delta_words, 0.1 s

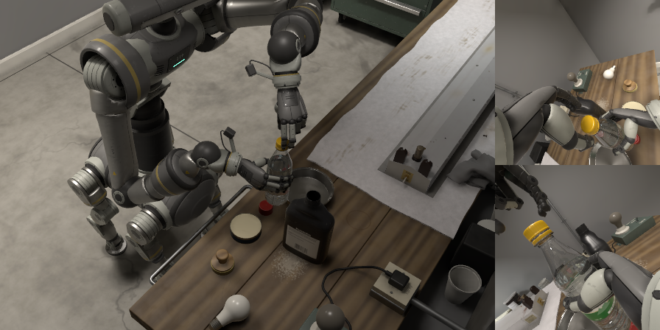R 104 946 865, 91 20 37, 38 2 -93, 46, tips 12 13 105, 17 72 106, 3 71 106, -11 74 102, -24 80 90. L 94 816 854, 0 100 1, -18 0 98, 51, tips 12 -7 105, 20 -71 106, 5 -72 105, -8 -34 56, -18 -33 50. Camera 1106, 1 73 68, 100 -1 0

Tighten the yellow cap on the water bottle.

R up 1 tipaway 0 close 15t503528494i499485499m500494499r500496500l500500500 L right 0 open 1t500509500i496489500m499523485r500500500l501500499
